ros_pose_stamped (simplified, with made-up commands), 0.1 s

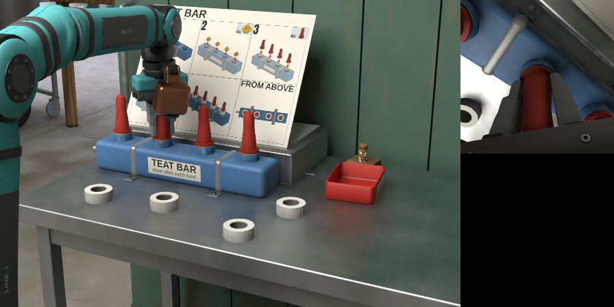R 698 139 106, 0 0 -100, 83 -55 0, 30. Camera -518 -839 583, 79 52 -32, 55 -84 -1
pose: {position: {x: 0.6978, y: 0.1392, z: 0.1065}, orientation: {x: 0.881, y: 0.472, z: -0.001, w: 0.001}}
gripper: {position: 0.0296}

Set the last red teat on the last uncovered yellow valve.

pose: {position: {x: 0.6981, y: 0.1389, z: 0.1052}, orientation: {x: 0.881, y: 0.472, z: -0.001, w: 0.002}}
gripper: {position: 0.0375}
